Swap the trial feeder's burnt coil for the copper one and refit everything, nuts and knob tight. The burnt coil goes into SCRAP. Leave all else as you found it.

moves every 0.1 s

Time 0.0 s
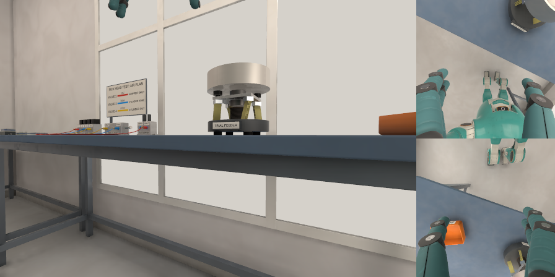C501 R556452300500600499400500509127t500425646i512574647m488574647e615424267 L475436337500600500600500490126t500575645i512426647m488426647e425414296

hold
R500498500 L500498500
R500493499e500503509 L500492499e500492497
R500485499e499501514 L500485499e501484496
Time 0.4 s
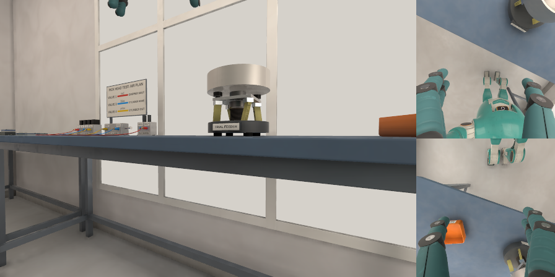C501 R556451300500600499400500509127t500425646i512574647m488574647e615427269 L475435336500600500600500490126t500575645i512426647m488426647e425415295

R500480499e498491509 L500479499501500500500e502479495
R500475499e497482502 L500475499e504478496
R500473500501500500500e497477498 L500473499e505477496
R500475500e498476496 L500475500e505477496
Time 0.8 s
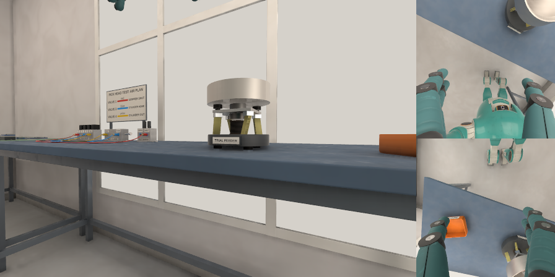C501 R556449299500600500400500509127t500425646i512574647m488574647e614429270 L475433335500600501600500490126t500575645i512426647m488426647e426414293

R500478500e498477496 L500478500e503478496
R500479500e498478497 L500479500e502479496
R500479500e499479497 L500479500e502479497
R500478500e499478497 L500478500e503478496
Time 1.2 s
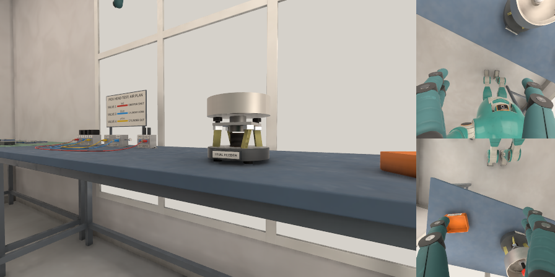C501 R556449298500600500400500509127t500425646i512574647m488574647e613428268 L475433334500600501600500490126t500575645i512426647m488426647e428413290

R500478500e498478497 L500478500e503478496
R500479500e499478497 L500479500e502479497
R500479500e499478497 L500478500e503479497
R500480500e499479497 L500480501e503479497
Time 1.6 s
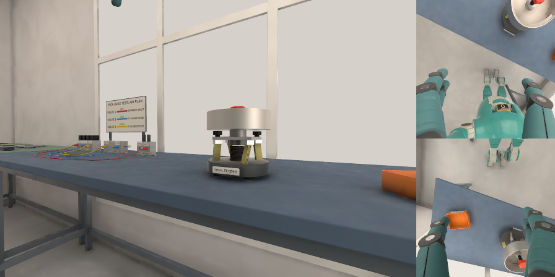C501 R556449297500600500400500509127t500425646i512574647m488574647e612428265 L475433333500600501600500490126t500575645i512426647m488426647e429414288

R500485501e500482498 L500486502e500481498
R500492502499500500500e501487499 L500494502499500500500e498487500
R500499502 L500500502
hold
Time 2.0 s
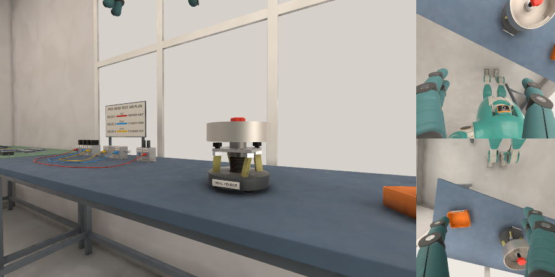C501 R556453297500600499400500509127t500425646i512574647m488574647e612429264 L475438333500600500600500490126t500575645i512426647m488426647e429414287

hold
L500497499
hold
B502499501
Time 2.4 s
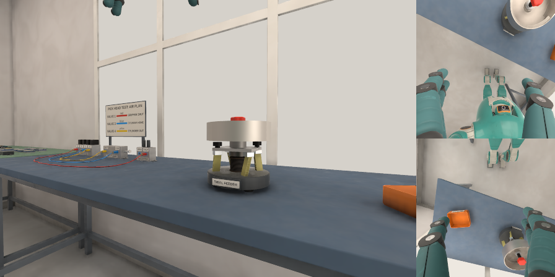C501 R556453297500600499400500509127t500425646i512574647m488574647e612429264 L475437333500600500600500490126t500575645i512426647m488426647e429415287

B509494503
B520487506
B531479509
B541473512
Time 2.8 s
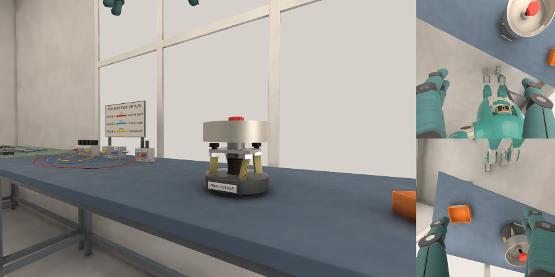C501 R556453297500600500400500509127t500425646i512574647m488574647e611429262 L475437333500600500600500490126t500575645i512426647m488426647e428415285

B546470514
B549468515
B548469514
B544471513
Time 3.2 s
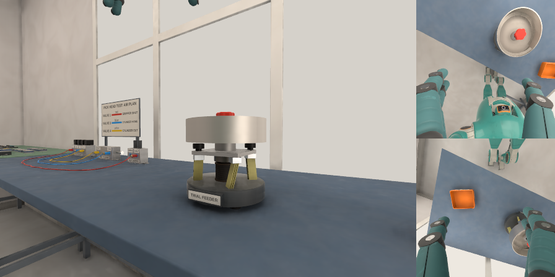C501 R556453297500600499400500509127t500425646i512574647m488574647e611429261 L475437333500600500600500490126t500575645i512426647m488426647e427414285

B537476511
B528482509
B516489505
hold
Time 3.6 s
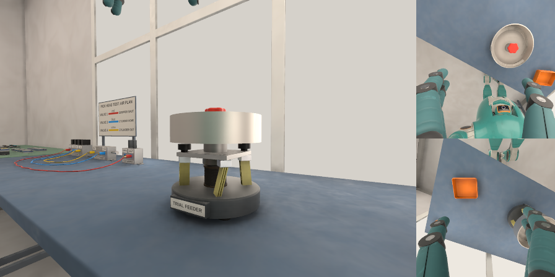C501 R556453297500600499400500509127t500425646i512574647m488574647e612429263 L475437333500600499600500490126t500575645i512426647m488426647e428414286

hold
hold
hold
hold
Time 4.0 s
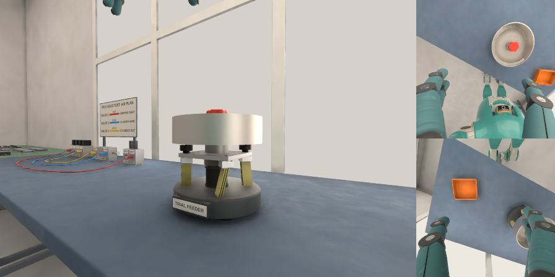C501 R556453297500600499400500509127t500425646i512574647m488574647e612429264 L475437333500600500600500490126t500575645i512426647m488426647e429414287

hold
hold
hold
hold
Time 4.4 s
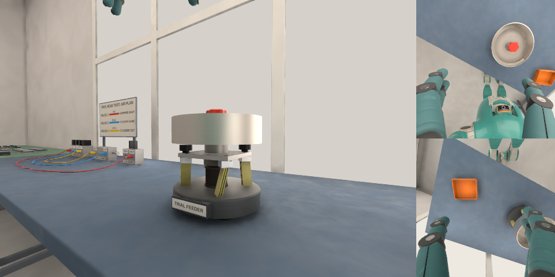C501 R556453297500600499400500509127t500425646i512574647m488574647e612429264 L475437333500600500600500490126t500575645i512426647m488426647e429414287

hold
R501506508500505500500t500506500i500494500m500494500e500499499 L505507502500521500500t500493500i500507500m500507500
R502512518500510500500t500512500i500488500m500488500e499496498 L511514503500541500500t500488500i500512500m500512500
R504521532500511500500e497497501 L519524506500550500500t500488500i500512500m500512500
